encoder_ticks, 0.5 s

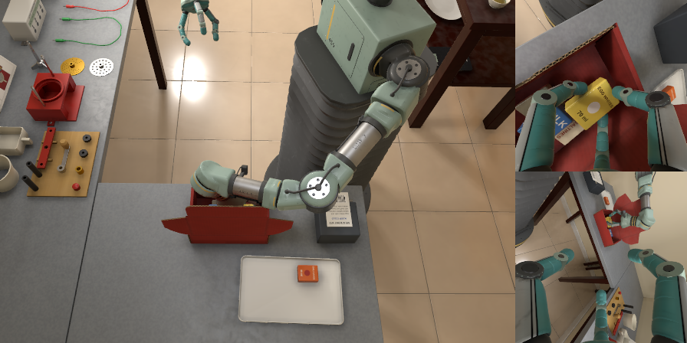R joints 29 66 -16 103 153 -92 24, 434 -280 274, 11 88 -47, 87 14 48, 89, tips 0 -53 147, 45 26 147, -45 26 147. L joints 71 30 -81 70 133 -136 69, 500 253 74, -38 16 -91, -84 35 41, 46, tips 0 27 144, 30 -14 146, -30 -14 146. Torso joints 488. Base. Camera 697 699 1236, -21 -42 -88, -92 39 4
2373,2797,1869,3221,3787,1007,2322,89,0,-53,147,45,26,147,-45,26,147,2858,2387,1122,2847,3565,502,2832,46,0,27,144,30,-14,146,-30,-14,146,488,0,0,2048

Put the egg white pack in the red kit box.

2373,2796,1869,3221,3788,1006,2322,89,0,-52,147,45,27,147,-45,27,147,2798,2365,1156,2799,3468,548,2766,31,0,29,145,22,-13,144,-22,-13,144,488,0,0,2048
